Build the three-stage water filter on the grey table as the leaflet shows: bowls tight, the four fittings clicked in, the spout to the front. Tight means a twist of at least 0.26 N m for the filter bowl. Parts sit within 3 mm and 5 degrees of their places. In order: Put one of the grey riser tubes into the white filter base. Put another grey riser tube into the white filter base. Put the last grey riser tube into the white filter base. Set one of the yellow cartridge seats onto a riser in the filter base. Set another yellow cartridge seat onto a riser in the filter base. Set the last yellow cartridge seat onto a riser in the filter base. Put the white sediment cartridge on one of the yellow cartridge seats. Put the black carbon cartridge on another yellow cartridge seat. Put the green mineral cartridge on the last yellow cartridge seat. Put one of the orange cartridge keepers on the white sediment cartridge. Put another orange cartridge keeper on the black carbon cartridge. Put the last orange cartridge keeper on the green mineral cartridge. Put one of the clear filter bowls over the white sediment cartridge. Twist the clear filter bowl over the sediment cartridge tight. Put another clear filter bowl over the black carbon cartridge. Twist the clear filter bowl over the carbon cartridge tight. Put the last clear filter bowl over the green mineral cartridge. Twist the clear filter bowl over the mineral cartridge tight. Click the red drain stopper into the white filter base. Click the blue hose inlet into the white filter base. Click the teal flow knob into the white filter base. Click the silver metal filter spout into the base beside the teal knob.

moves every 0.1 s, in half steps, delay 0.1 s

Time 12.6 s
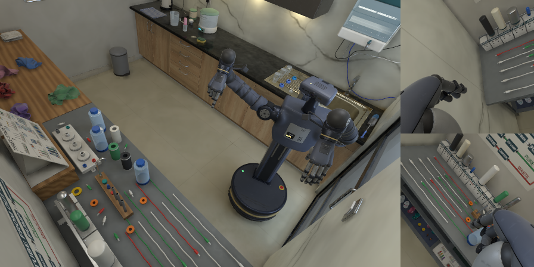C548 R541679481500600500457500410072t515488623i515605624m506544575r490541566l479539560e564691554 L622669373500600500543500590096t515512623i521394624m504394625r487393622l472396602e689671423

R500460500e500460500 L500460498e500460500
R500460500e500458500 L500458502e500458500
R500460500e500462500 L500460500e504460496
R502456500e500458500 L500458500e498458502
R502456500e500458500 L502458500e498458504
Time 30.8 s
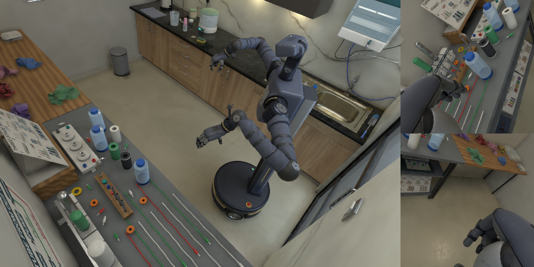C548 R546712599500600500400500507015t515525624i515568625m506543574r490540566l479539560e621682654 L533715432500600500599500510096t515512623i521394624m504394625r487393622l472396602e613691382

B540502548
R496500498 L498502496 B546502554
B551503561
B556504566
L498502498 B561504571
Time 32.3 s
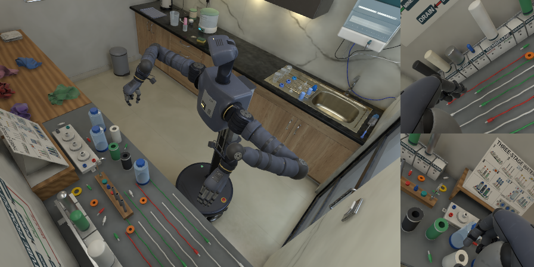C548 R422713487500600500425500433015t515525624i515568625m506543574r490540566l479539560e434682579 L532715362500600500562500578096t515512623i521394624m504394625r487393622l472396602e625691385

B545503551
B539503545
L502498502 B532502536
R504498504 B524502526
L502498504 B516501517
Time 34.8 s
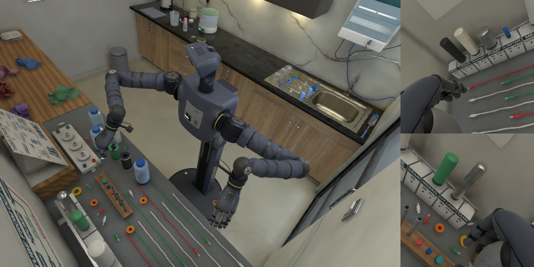C548 R409738415500600500437500422015t515525624i515568625m506543574r490540566l479539560e399692511 L541715345500600500545500589096t515512623i521394624m504394625r487393622l472396602e627691386

R514568414500504500500
R516568416
R516568422498502502500
R512562444498502502500
R506554470498502500500
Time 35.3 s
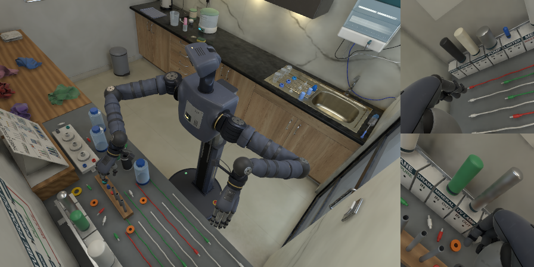C548 R413755395500600501436501423015t515525624i515568625m506543574r490540566l479539560e404701490 L541715345500600500545500589096t515512623i521394624m504394625r487393622l472396602e627691386

R502530488
hold
R498500500
hold
R500502500
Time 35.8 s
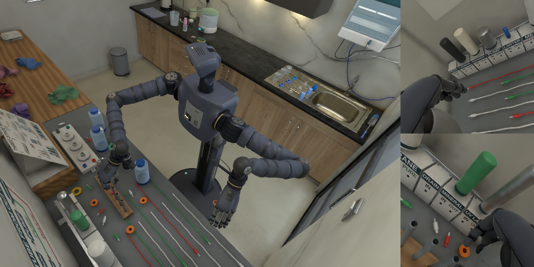C548 R414760392500600500435500424015t515525624i515568625m506543574r490540566l479539560e405704488 L541715345500600500545500589096t515512623i521394624m504394625r487393622l472396602e627691386

R500514502
R500528504e502508500
R500534504
R500536502
R502536500
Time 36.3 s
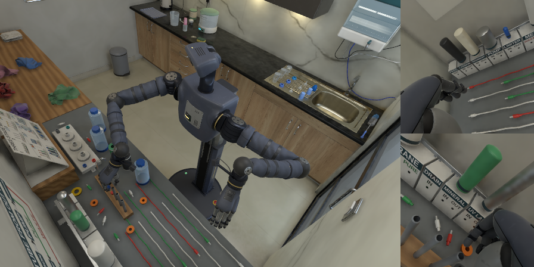C548 R414767393500600500435500424015t515525624i515568625m506543574r490540566l479539560e406707489 L541715345500600500545500589096t515512623i521394624m504394625r487393622l472396602e627691386

R500532500
R500518500
hold
hold
R500500502
hold
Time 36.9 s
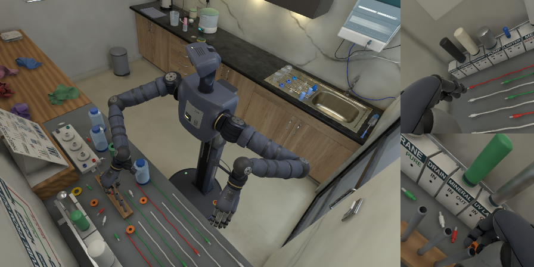C548 R414772393500600500435500424015t515525624i515568625m506543574r490540566l479539560e406709488 L541715345500600500545500589096t515512623i521394624m504394625r487393622l472396602e627691386

hold
Rt500505500i500496500
hold
R502500500t500505500i500496500
Rt500504500i500496500
Rt500504500i500496500
Rt500504500i500496500
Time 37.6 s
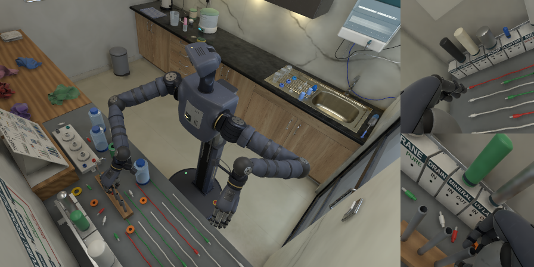C548 R414772393500600500435500424006t515532624i515563625m506543574r490540566l479539560e406709488 L541715345500600500545500589096t515512623i521394624m504394625r487393622l472396602e627691386

Rt500504500i501496500
Rt500504500i501496500
Rt500502499i500498499
Rt500506498i500494498m500500498r500500498l500500498
Rt501510496i501490496m500500497r500500497
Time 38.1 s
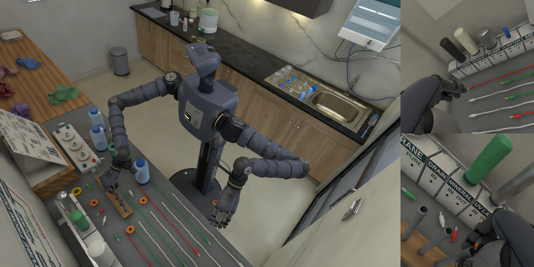C548 R414772393500600500435500424002t515535624i516560625m506543574r490540566l479539560e406709488 L541715345500600500545500589096t515512623i521394624m504394625r487393622l472396602e627691386

Rt501511496m500500497l501500497
R500490500i502489497m500500497r500500497l501501497
R500470500t501511497i502490497m500500497r500500497
R498452500m500500497l500500498
R498440502m500500497r499500497l500500498e490464502
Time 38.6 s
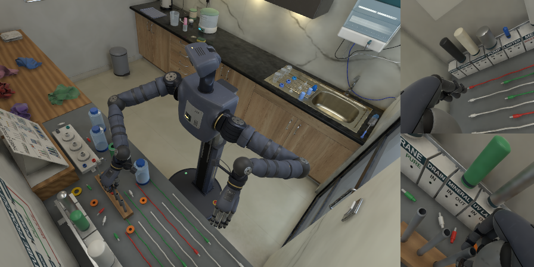C548 R414768393500600500435500424001t515535624i516559625m506544570r491540561l479540556e406707489 L541715345500600500545500589096t515512623i521394624m504394625r487393622l472396602e627691386

R492438506
R478442510t501507498i500493498m500500497r500501497l500501498
R458456520t501504499i500496499m500500497r500501498l500501498
R436472534m500501498r500502499l500501499
R418484546m500501500
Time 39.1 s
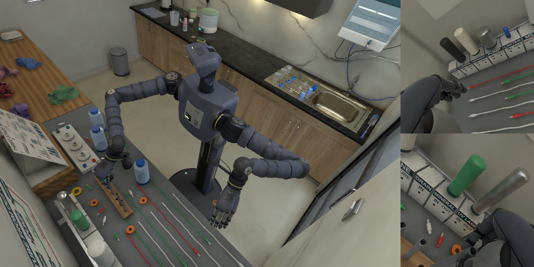C548 R407753396500600500435500424001t515535624i516560625m506544565r490541558l478541553e402699495 L541715345500600500545500589096t515512623i521394624m504394625r487393622l472396602e627691386

R414490552m500500501r500501501l500500501e486482562
R416490556
R418490558
R420490562
R422490566
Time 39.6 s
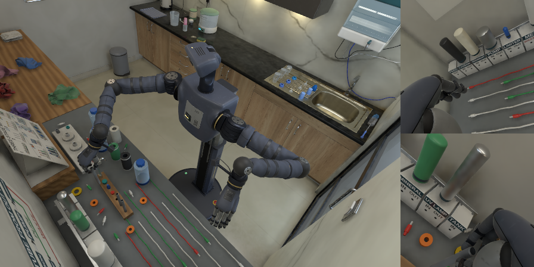C548 R384750411500600500435500424002t515535624i516560626m507544566r490542559l478541553e399696512 L541715345500600500545500589096t515512623i521394624m504394625r487393622l472396602e627691386

R426490570
R430490574e502486556
R432490576e504482556
R436490578
R440492582
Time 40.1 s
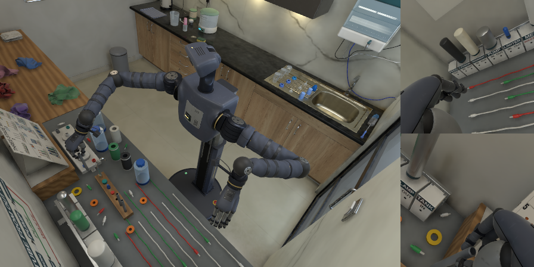C548 R364747431500600500435500424002t515535624i516560626m507544566r490542559l478541553e400693529 L541715345500600500545500589096t515512623i521394624m504394625r487393622l472396602e627691386

R442492584
R448494582
R456496576
R466506562
R478522542
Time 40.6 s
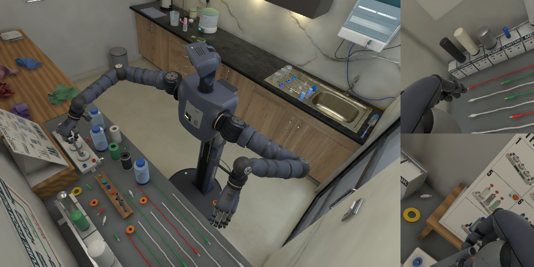C548 R349746454500600500435500424002t515535624i516560626m507544566r490542559l478541553e404693542 L541715345500600500545500589096t515512623i521394624m504394625r487393622l472396602e627691386

R488524524
R494512508
hold
R502500500
hold
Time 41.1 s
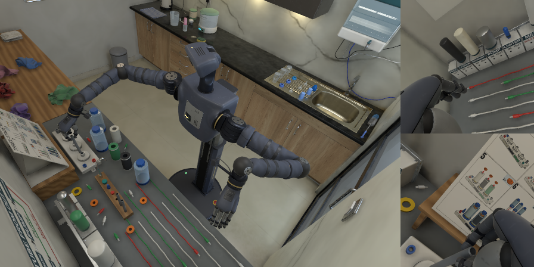C548 R347750457500600500435500424002t515535624i516560626m507544566r490542559l478541553e404693543 L540715345500600500545500589096t515512623i521394624m504394625r487393622l472396602e627691386

R502502506
R502506516
R500510518
R500512510
R500514502t502504499m500500501r500499501
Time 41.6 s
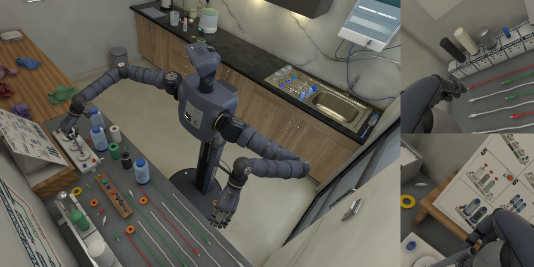C548 R347752460500600500435500424002t515535624i516560626m507544566r490542559l478541553e405694546 L541715345500600500545500589096t515512623i521394624m504394625r487393622l472396602e627691386

R500514500
R500514500
R500516500
R500512500
hold
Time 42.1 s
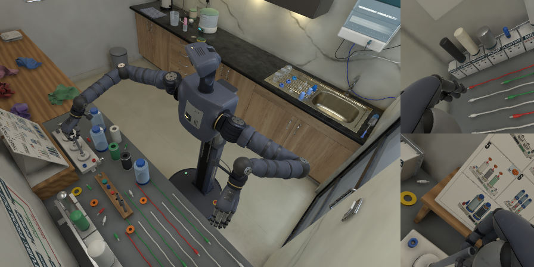C548 R347756460500600500435500424002t516535624i516560626m507544567r490541560l478541553e405695545 L541715345500600500545500589096t515512623i521394624m504394625r487393622l472396602e627691386

Rt500505498
Ri500495498r500501499
Rt500506498i501494498m500500499
R502506502i501493498
R502516502t501507498e500496500
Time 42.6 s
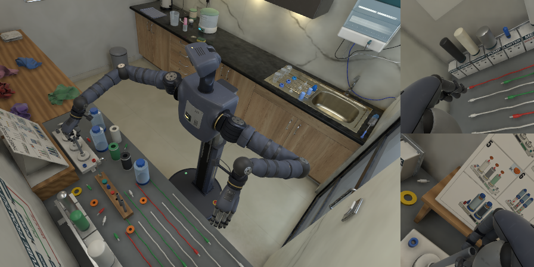C548 R347756460500600500435500424002t516535624i516559625m507544566r490542559l478541553e405695545 L541715345500600500545500589096t515512623i521394624m504394625r487393622l472396602e627691386

R502524504m500500499r500500499l501500499
R502528502
R504530502500502500500t500508498i501493498
R502526502m500500499r499501499
R500518502l500501499
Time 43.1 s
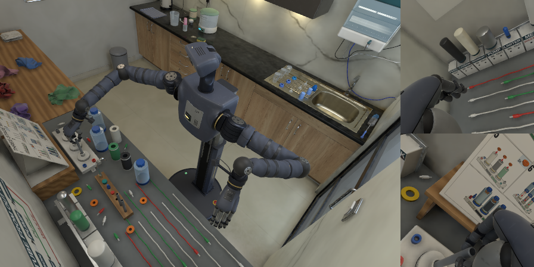C548 R348763461500600500435500424001t516535624i516559625m507544565r490542558l479541553e405696545 L541715345500600500545500589096t515512623i521394624m504394625r487393622l472396602e627691386

R500510500t501508498i501492498m500501499
Rr500500499
R502504502t501509498i501491497m500500499
Rt501510497i502490496m500500499r500500499
Rt501511496i502489496l500500499
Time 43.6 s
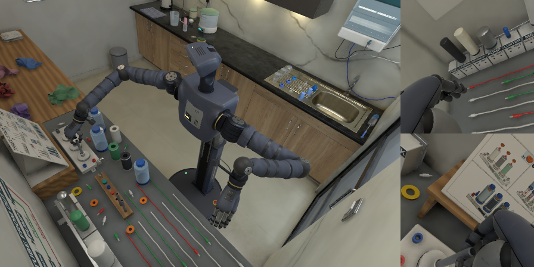C548 R348764461500600500435500424001t516535624i516559625m507545564r490543557l478542552e405696545 L541715345500600500545500589096t515512623i521394624m504394625r487393622l472396602e627691386

R500504502t501506498i501495498
R500502502t500499500i500500501m500500501l500500501
Rt500498500i500502500l500500501
R500500500t500497500i499502500r500500501
R500488500t500496500i499503499
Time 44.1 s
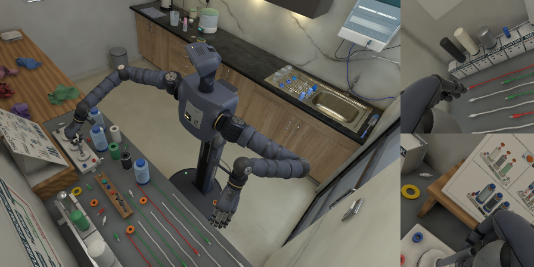C548 R348764461500600500435500424004t516534624i516561626m507545564r490543556l478542552e405696545 L541715345500600500545500589096t515512623i521394624m504394625r487393622l472396602e627691386

R500468500t500492500i499507500m500500502r500499502l501500501
R502454494m500499505r500498504l501497503
R508448480m500500504r500499504l500499503
R518458460m499499506l500499502
R528478434m499499505r500500502l501498503
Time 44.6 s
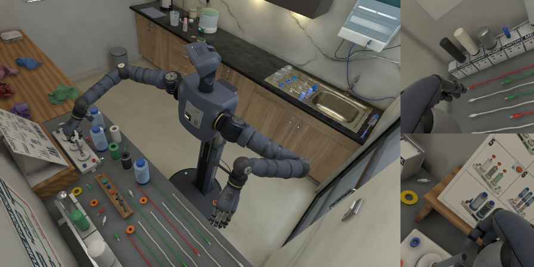C548 R349754458500600500435500424015t515526624i515568625m507544568r490541561l478540555e405694544 L541715346500600500545500589096t515512623i521394624m504394625r487393622l472396602e627691386

R536494418502502500500r500500502l501498503
R544502408500504500500m500500502r500500502e482504440
R552502408m500501502r500500502l500500502e484502438
R556502412500502502500r500500502e486504434
R560502414500502502500r500500502l500501501
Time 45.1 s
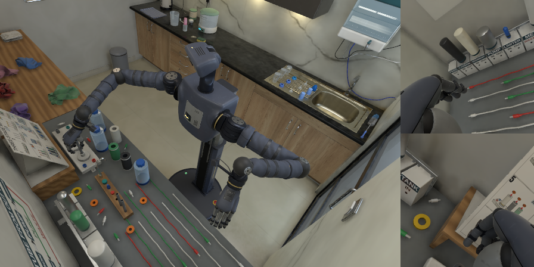C548 R363753432500600500433500426016t515525624i515568625m506544574r490541564l478538559e400695528 L541715345500600500545500589096t515512623i521394624m504394625r487393622l472396602e627691386

R564504416500502500500
R566504418500502500500r500499501
R570504422500502500500
R574504426500502500500e502506430
R578504428500504500500e506506428
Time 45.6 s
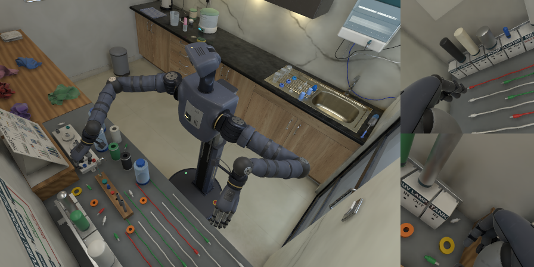C548 R380754412500600500431500427016t515525624i515568625m506544574r490540566l478539559e400698509 L540715345500600500545500589096t515512623i521394624m504394625r487393622l472396602e627691386

R580502432e510508426
R582504436500502500500e514510428
R584504440500502500500e516506430
R588504444500502500500
R588504450500502500500
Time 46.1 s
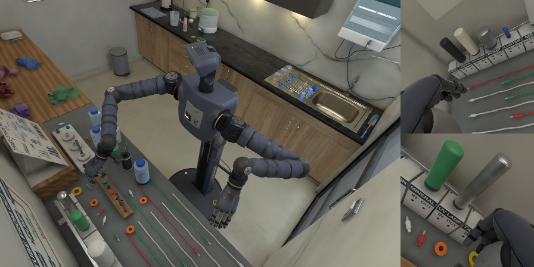C548 R403755394500600500430500429016t515525624i515568625m506544574r490540566l478539559e404701489 L541715345500600500545500589096t515512623i521394624m504394625r487393622l472396602e627691386

R584508456500502500500
R568516466500502500500
R546528478e518510466
R526528490e512510480
R508512496
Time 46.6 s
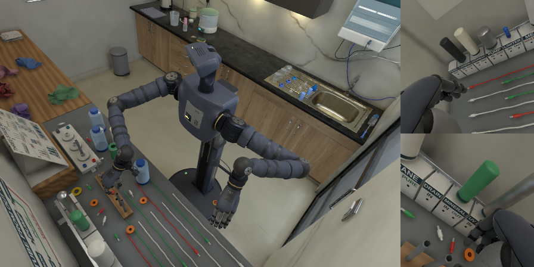C548 R421760384500600500428500430016t515525624i515568625m506544574r490540566l478539559e410704477 L541715345500600500545500589096t515512623i521394624m504394625r487393622l472396602e627691386

hold
hold
R500500502
R500508502
R500522502
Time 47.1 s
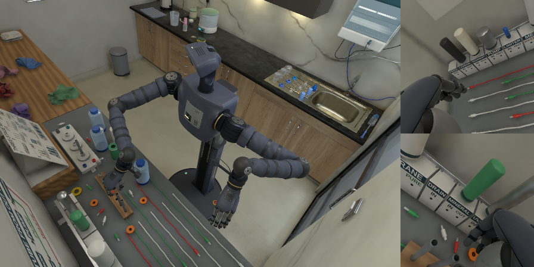C548 R421761384500600500429500430016t515525624i515568625m506544574r490540566l478539559e410705477 L541715345500600500545500589096t515512623i521394624m504394625r487393622l472396602e627691386

R500532502
R500536500
R500534500
R500532500
R500524500
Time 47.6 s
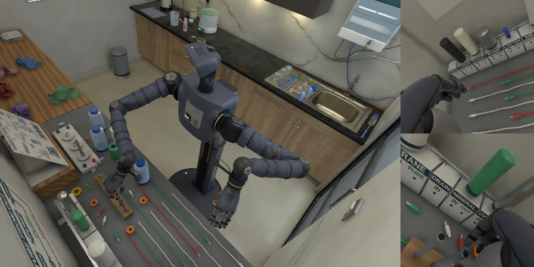C548 R421771384500600500429500430016t515525624i515568625m506544574r490540566l478539559e411710477 L541715345500600500545500589096t515512623i521394624m504394625r487393622l472396602e627691386

R500512502
hold
hold
hold
Rt499504500i500495500
R502500498
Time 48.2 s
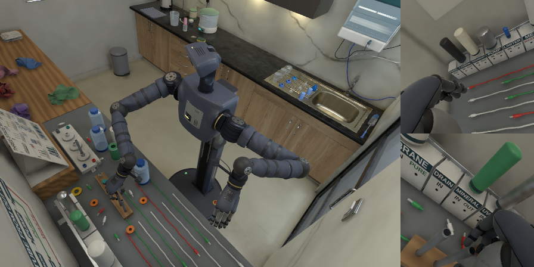C548 R421772385500600500429500430015t515525624i515568625m506544574r490540566l478539559e412711478 L541715345500600500545500589096t515512623i521394624m504394625r487393622l472396602e627691386

Rt499504500i500494500
Rt500504500i500494500
Ri501494500
Rt501503500i501494500
Rt500504500i501494500
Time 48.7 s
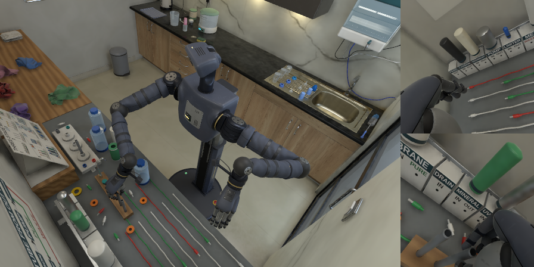C548 R421772384500600500429500430005t515531624i516559626m506544574r490540566l478539559e412711477 L541715345500600500545500589096t515512623i521394624m504394625r487393622l472396602e627691386

Rt500501500i500498499
Rt501505499i501494498m500500499r500500499
Rt501509497i502491496m500500497r500500497l501500498
Rt501511496i502489496
Rm500500497r500500497l501501497
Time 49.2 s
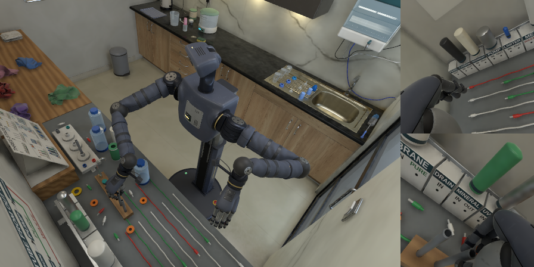C548 R422772384500600500429500430003t515533624i517556625m506544572r490540564l479539558e412711477 L541715345500600500545500589096t515512623i521394624m504394625r487393622l472396602e627691386

R500488500t501512497i501489497m500500497r500500497
R500468500i501489496m500500497l501500498e492478502
R498448502m500500497r500500497l500500498e490468500
R496434502e488464504
R486430506m500500497r500501497l500500498
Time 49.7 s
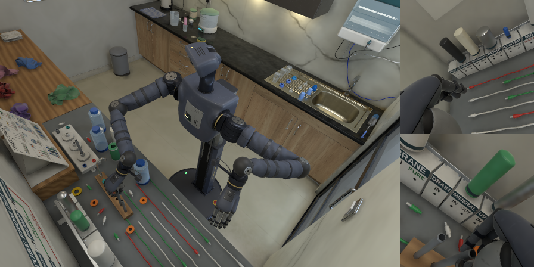C548 R421764384500600500429500430002t515533624i516556625m506544568r490540560l479540554e410705478 L541715345500600500545500589096t515512623i521394624m504394625r487393622l472396602e627691386

R468436510
R444446520m500500497r500501498l500501498
R420458530
R406466540m500500497r500501499e474472558
R404468544
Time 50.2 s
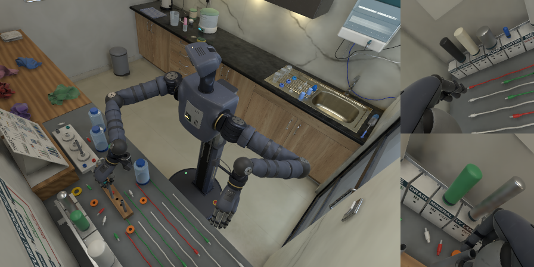C548 R407749390500600500429500430002t515533624i516556625m506544565r490541557l478541552e404697488 L541715345500600500545500589096t515512623i521394624m504394625r487393622l472396602e627691386

R406466548m500501498r499501499l500501499
R410468552
R412466554
R414468558
R416468564e492482560
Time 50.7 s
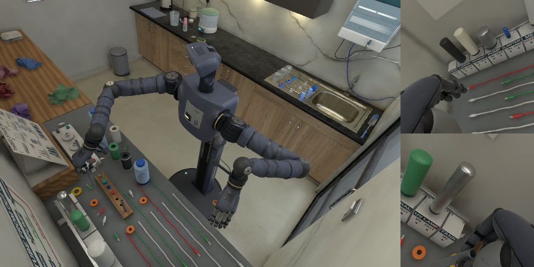C548 R379739405500600500429500430003t515533624i516556625m506546562r490542556l478542551e400693504 L541715345500600500545500589096t515512623i521394624m504394625r487393622l472396602e627691386

R420470568e494480558
R422468570e496482554
R426470572
R430474576
R432486582
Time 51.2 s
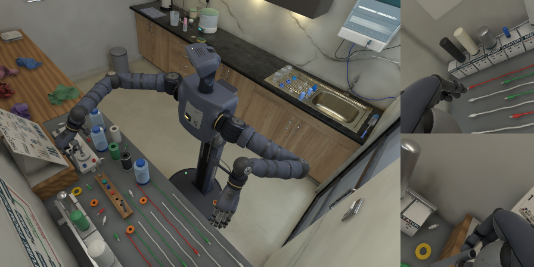C548 R358731425500600500429500430003t515533624i516556625m506546562r490542556l478542551e399689519 L541715345500600500545500589096t515512623i521394624m504394625r487393622l472396602e627692386

R434502586
R438518586e508502552
R442526586
R446532588
R450534590
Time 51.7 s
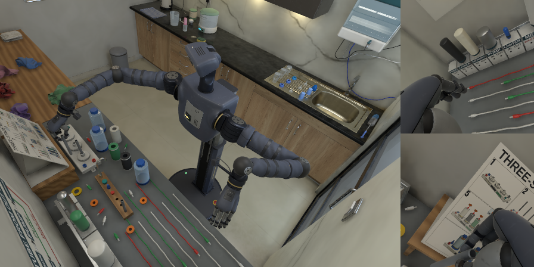C548 R341736449500600500429500430003t515533624i516556625m506546562r490542556l478542551e401691533 L541715345500600500545500589096t515512623i521394624m504394625r487393622l472396602e627691386

R454534594
R458534594
R462534590
R472538574
R482542548
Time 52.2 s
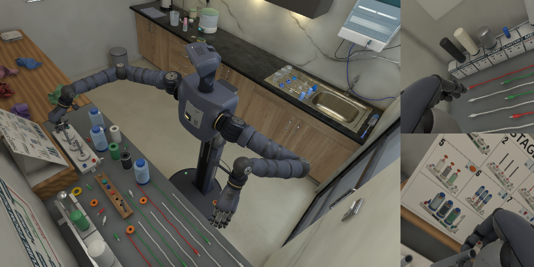C548 R330744471500600500428500430003t515533624i516556625m506546562r490542556l478542551e405694544 L541715345500600500545500589096t515512623i521394624m504394625r487393622l472396602e627691386

R492536526t503512496r500501499
hold
R500502500
hold
R500500500
